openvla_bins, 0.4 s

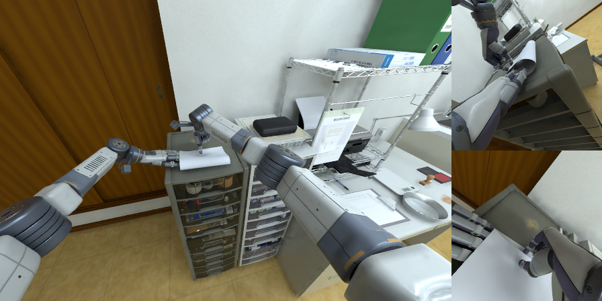R -120 -6 775, 3 85 53, -25 -50 83, 6, tips 15 32 124, 15 62 125, 6 44 73, -10 41 62, -21 39 57. L -257 96 736, 24 71 67, -85 48 -20, 30, tips 55 -104 75, 27 -144 96, 5 -154 102, -18 -145 97, -40 -124 84. Base. Head -15 36. Camera 1521, 0 -81 -59

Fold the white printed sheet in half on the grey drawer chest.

128 135 132 137 126 131 18 127 130 128 128 126 128 128 128 128 128 128 131 128 128 129 128 128 128 128 128 128 40 128 128 128 128 128 128 128 128 128 128 128 128 128 128 128 128 128 128 128 128
